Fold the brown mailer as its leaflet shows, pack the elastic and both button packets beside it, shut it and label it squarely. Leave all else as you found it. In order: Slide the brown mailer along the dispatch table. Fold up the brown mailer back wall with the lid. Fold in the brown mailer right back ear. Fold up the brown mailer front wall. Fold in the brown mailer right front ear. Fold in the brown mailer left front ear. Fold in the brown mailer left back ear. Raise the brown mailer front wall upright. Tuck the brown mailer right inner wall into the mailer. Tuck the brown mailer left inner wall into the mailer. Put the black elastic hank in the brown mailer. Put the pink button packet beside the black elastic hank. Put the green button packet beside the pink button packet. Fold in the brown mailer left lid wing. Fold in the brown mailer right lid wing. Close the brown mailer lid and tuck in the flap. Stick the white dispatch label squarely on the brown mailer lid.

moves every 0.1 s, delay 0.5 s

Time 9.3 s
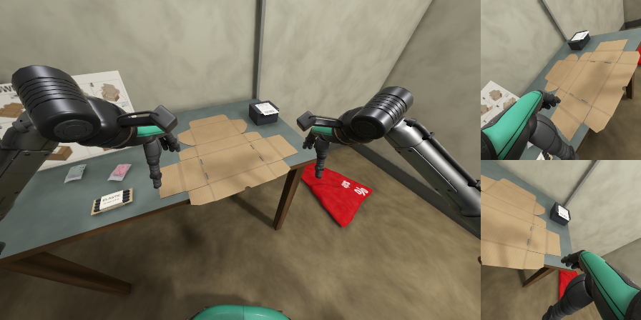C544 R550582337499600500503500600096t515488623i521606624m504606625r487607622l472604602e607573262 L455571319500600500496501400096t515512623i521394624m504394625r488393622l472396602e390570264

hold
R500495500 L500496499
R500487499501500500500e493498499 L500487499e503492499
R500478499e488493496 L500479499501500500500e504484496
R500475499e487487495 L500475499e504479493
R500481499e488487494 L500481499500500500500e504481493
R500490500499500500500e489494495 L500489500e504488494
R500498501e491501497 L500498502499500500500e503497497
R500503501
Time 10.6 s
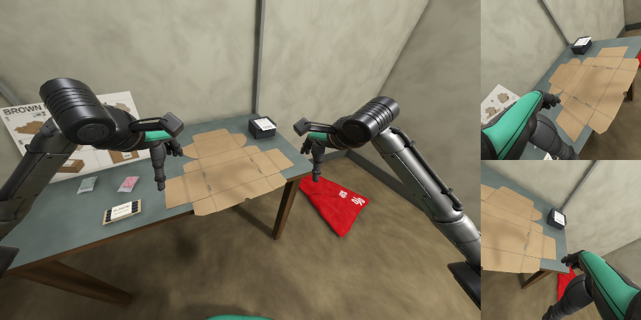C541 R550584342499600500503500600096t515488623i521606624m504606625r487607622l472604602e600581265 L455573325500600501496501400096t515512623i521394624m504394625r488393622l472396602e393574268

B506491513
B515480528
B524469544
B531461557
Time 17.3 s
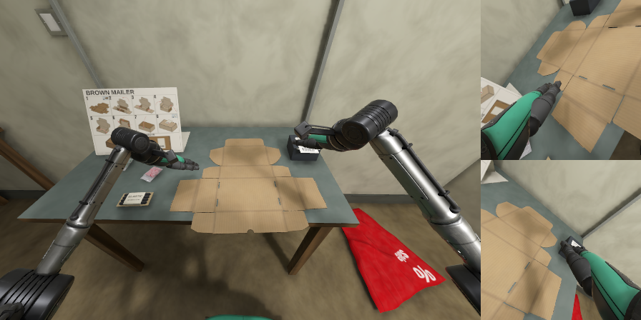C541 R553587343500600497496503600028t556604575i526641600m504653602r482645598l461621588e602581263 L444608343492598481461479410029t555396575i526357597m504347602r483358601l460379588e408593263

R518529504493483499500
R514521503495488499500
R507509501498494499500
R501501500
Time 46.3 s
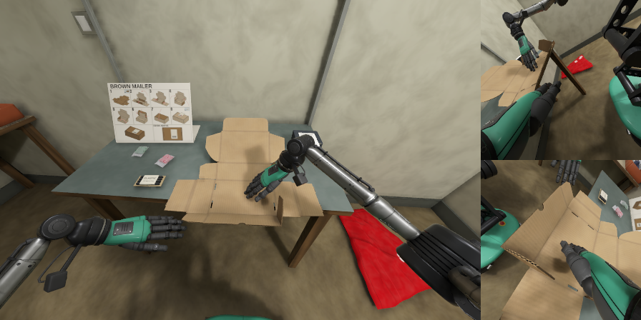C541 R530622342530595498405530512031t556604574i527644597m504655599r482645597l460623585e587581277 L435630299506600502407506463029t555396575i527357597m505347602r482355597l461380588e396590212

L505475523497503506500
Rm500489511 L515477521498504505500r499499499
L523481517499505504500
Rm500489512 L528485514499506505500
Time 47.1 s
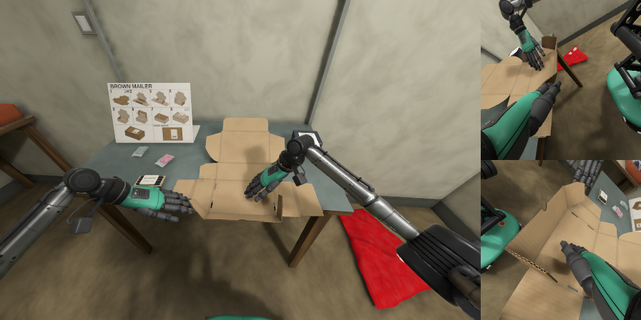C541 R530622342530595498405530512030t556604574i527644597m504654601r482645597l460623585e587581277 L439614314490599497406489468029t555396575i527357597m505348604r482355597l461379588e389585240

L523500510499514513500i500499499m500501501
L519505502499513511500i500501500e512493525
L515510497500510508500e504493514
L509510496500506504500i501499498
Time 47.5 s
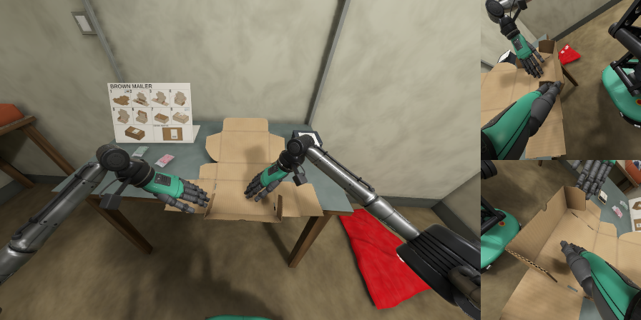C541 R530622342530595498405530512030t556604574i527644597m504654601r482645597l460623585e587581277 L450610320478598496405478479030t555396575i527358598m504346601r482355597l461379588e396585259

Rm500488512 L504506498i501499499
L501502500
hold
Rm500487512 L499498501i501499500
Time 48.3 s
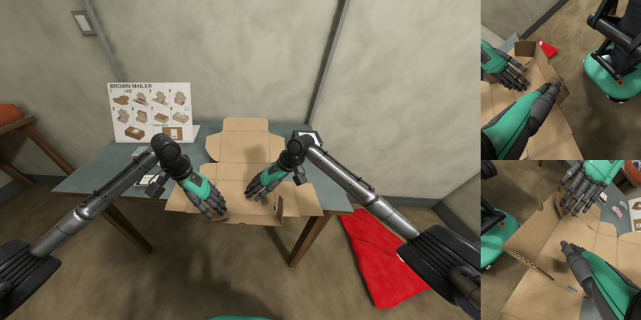C541 R530621342530595498405530512030t556604574i527644597m504654601r482645597l460623585e587581277 L460612322460591501409460500030t555396575i527357597m504346602r482355597l461379588e402583270

L469475516501489486500i500500499
L465492520501488486500i500501500
Rm500487513 L462504524502487486500l500501500
L463512527502487488500i500497496e492504482
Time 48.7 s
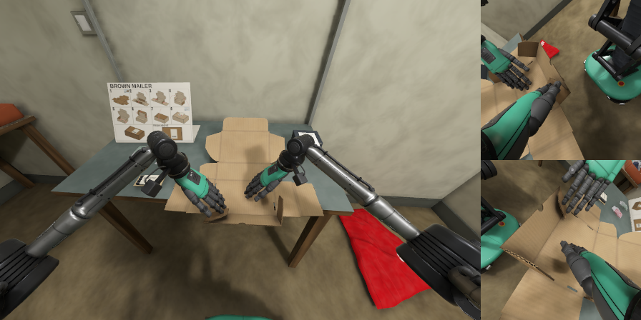C541 R530621342530595498405530512030t556604574i527644597m504654601r482645597l460623585e587581277 L458607322463593499407463497030t555396575i527356597m504346602r482355597l461379588e399580269

L468517532502488490500e501509491
L476522537503490492500l499496495
L482526541503492493500
L485528544503493495500
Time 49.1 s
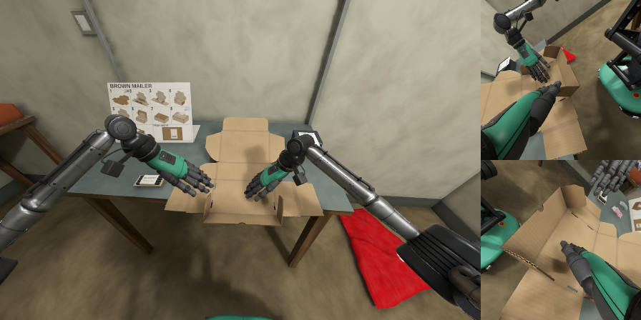C541 R530621342530595498405530512030t556604574i527644597m504654601r482645597l460623585e587581277 L446599329482598497403482481028t555396575i526360602m504346602r482355597l461379588e390575262

L486529545503494495500
L486528545503494495500
L486528545503494495500
L496530542503495496500
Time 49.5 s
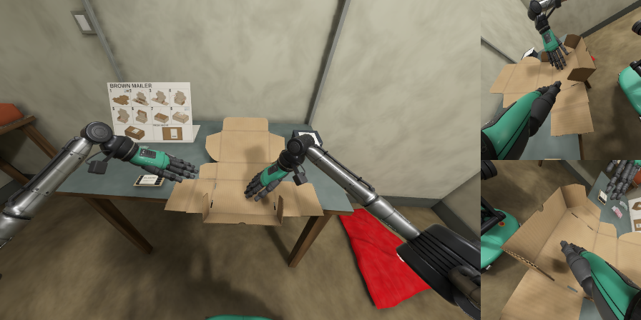C541 R530621342530595498405530512030t556604574i527644597m504654602r482645597l460623585e587581277 L434606342497600499406497465028t555396575i526360601m504346602r482355597l461381590e392579262

Rm501487513 L512534535
L518529525
L512516513
L504504505501500500500
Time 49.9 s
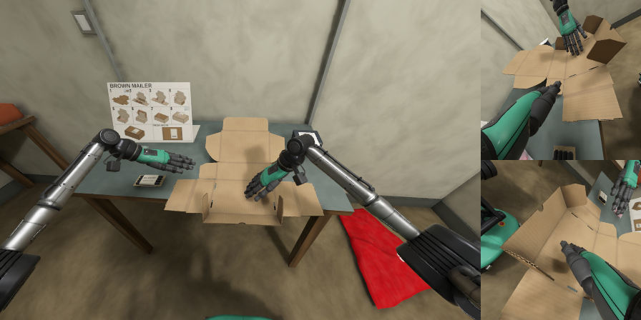C541 R530621342530595498405530512030t556604574i527644597m504654602r482645597l460623585e587581277 L427617360506600502410506456028t555396575i526360601m504346602r482355597l461380588e401580272

Rm500487513 L501500501501500500500
hold
Rm500487512
L507503498500501500500
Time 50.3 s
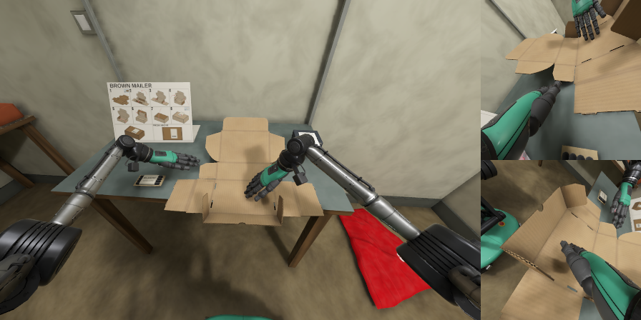C541 R530621342530595498405530512030t556604574i527644597m505654602r482645597l460623585e587581277 L430629372509599504412510453028t555396575i526360601m504346602r482355597l460379588e411579281

L518506493500503500500
L521501489499504502500
L512489487497503505500
L503479485496502508500i501497496
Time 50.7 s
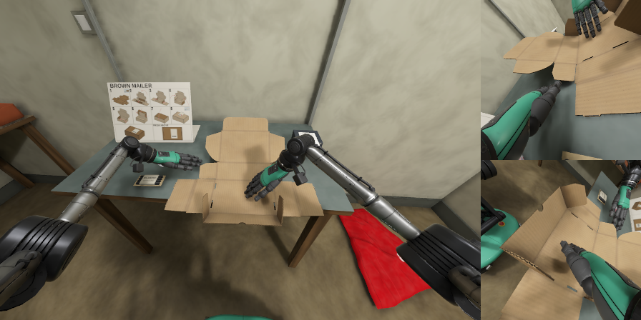C541 R530621342530595498405530512030t556604574i527644597m505654602r482645597l460623585e587581277 L431629373509599505412511453028t555396575i526360601m504346602r482355597l460379588e411579281

L502474483495500510500i501497495
L505474482495498510500i502496494
L510474482495497509500
L514477481496497507500i502496494
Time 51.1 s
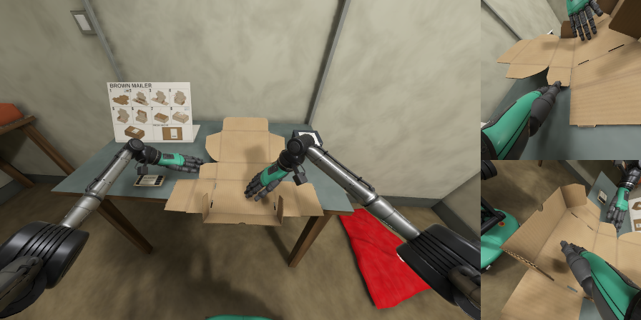C541 R530621342530595498405530512030t556604574i527644597m505653602r482645597l460623585e587581277 L437629369507600504410508457028t555396575i526360601m504346602r482355597l460379588e410582278

L517481479497498505500i501496494
Rm499487513 L519486478498499503500i501497493
L520488479498499501500
L525490483498497501500i502500497
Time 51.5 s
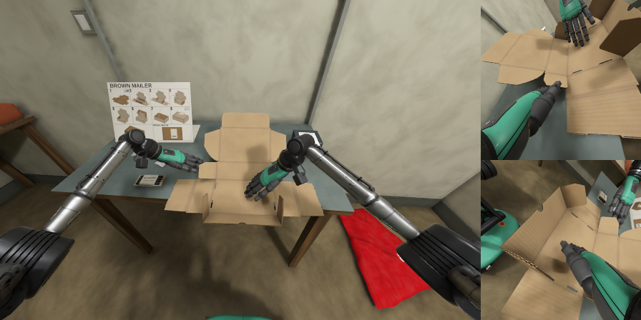C541 R530621342530595498405530512030t556604574i527644597m504653602r482645597l460623585e587581277 L438619362494600498411493456029t555396575i526359600m504346602r482355597l460379588e404580275

L530494490497494504500i502499497
L533498495496491506500i502499497
Rm500487512 L534500496494487507500i500500501
L532502496494485508500i499500503
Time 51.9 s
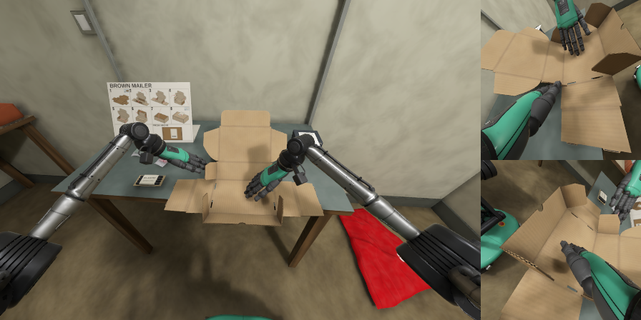C541 R530621342530595498405530512030t556604574i527644597m504653602r482645597l460623585e587581277 L445611353487599494413486453030t555396575i526357597m504346602r482355597l460379588e402581272

Rm500487512 L529504497494484508500i499501504m502499499l500501500
L525507499494485507500i499502504
L521510502495488506500i499500501m502499498
L515510503497493504500m501500499l499496495
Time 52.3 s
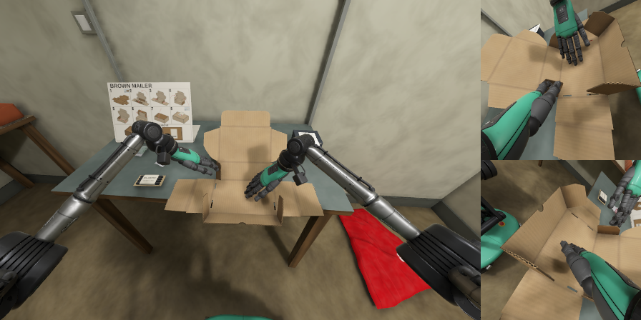C541 R530621342530595498405530512030t556604574i527644597m504653602r482645597l460623585e587581277 L457609348482598488419479445030t555396575i528356593m503347603r482355597l460379588e407582276

L508506502498497502500
hold
Rm500487513 Lm500501501
hold
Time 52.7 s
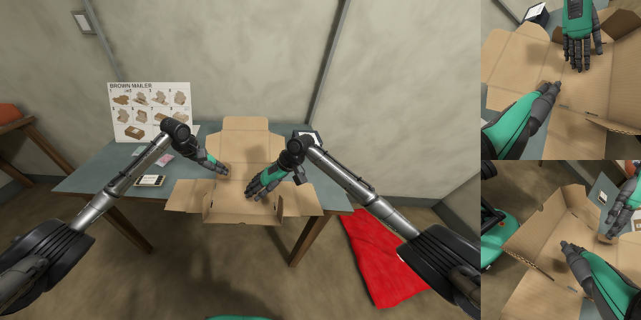C541 R530621342530595498405530512030t556604574i527644597m504653602r482645597l460623585e587581277 L468611346477594475436466431030t555396575i527357597m505346602r482355597l461382591e416582282

Rm501487513 L500499500
L500493496501501499500
L500484491501503498500
L501478487501505498500m499500501
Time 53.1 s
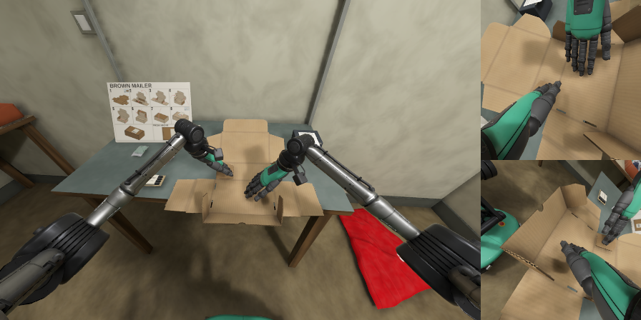C541 R530621342530595498405530512030t556604574i527644597m504653602r482645597l460623585e587581277 L471613346475593471440462429030t555396575i526356597m505346601r482355597l460380589e418583283

L501476485501505498500
L498474483503507497500
L492471481506510493500
Rm500486513 L490476485506510493500
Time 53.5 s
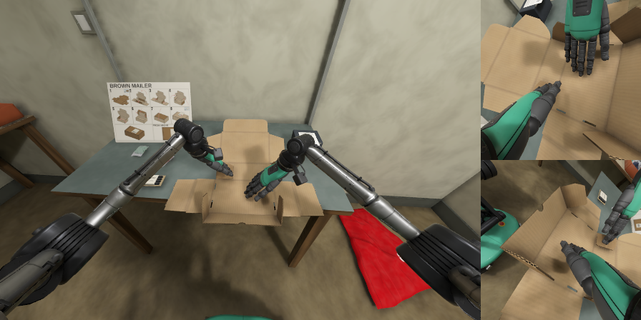C541 R530621342530595498405530512030t556604574i527644597m505654602r482645597l460623585e587581277 L471611345476593473439464429030t555396575i526356597m505347602r482355597l460380588e416582282

L494487492
hold
L501501502499500500500
hold
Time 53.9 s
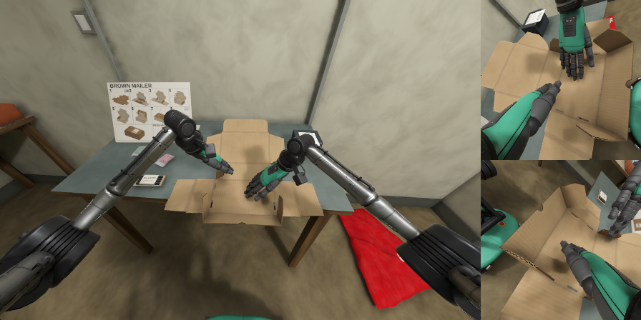C541 R530621342530595498405530512030t556604574i527644597m505654602r482645597l460623585e587581277 L470600338477595479431469434030t555396575i526356597m504347602r482355597l460380588e411582279

hold
Rm500487513
L502500501499500496500
L507500501498499488500
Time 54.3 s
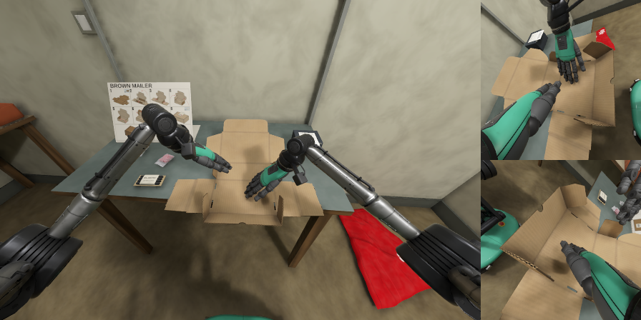C541 R530621342530595498405530512030t556604574i527644597m504653602r482645597l460623585e587581277 L469595335481597485426476438030t555396575i526356597m504347602r482355597l460379588e409582277

L510500501497499482500
L511500501496499480500
L511501502496499480500
L512502502496499481500
